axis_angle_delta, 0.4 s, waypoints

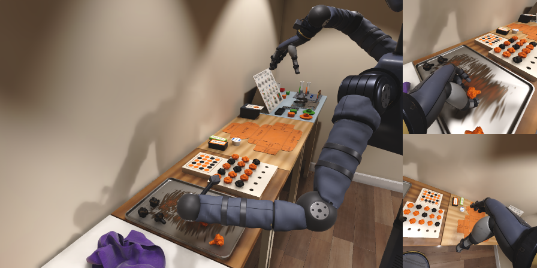R 440 34 476, 0 0 -100, 100 0 0, 96, tips 15 -12 123, 21 106 124, 4 106 125, -13 107 122, -28 104 102. L 374 513 59, -4 -58 -81, -100 7 0, 30, tips 15 -16 124, 15 -78 125, 6 -44 74, -10 -40 66, -22 -39 59. Base. Camera -187 1017 673, 69 -60 -40, -66 -75 1

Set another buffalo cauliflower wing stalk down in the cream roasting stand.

right position: 0.0 0.0 0.0
left position: 0.1 0.0 -2.3; rotation: 0.16 0.11 0.98 0.8; gripper: 3.0; thumb: 0.0 0.0 0.0; index: 0.0 0.0 0.0; middle: 0.0 0.0 0.0; ring: 0.0 0.0 0.0; little: 0.1 0.0 0.0
base: 0.0 0.0 0.0
